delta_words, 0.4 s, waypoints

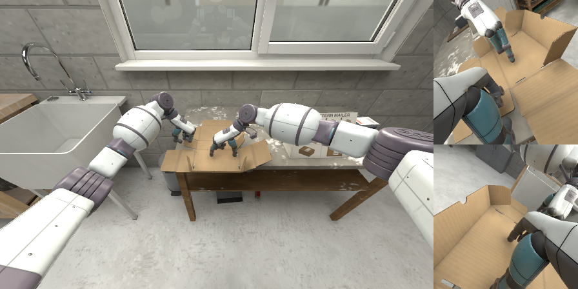R 32 570 543, 0 100 0, -100 0 0, 68, tips 22 -3 154, 21 117 155, 8 54 91. L -174 569 623, -14 99 -1, -99 -14 0, 0, tips 24 -30 133, 30 -52 80, 7 -50 80. Base. Head 0 43. Camera 1361, 0 68 73, 100 0 0

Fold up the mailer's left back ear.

R right 1 down 13 near 1 tipright 1 open 2t500500500i501503500m500500500 L right 10 down 26 away 4 cw 1 tipright 8 close 1t500500501i500500500 B500500500
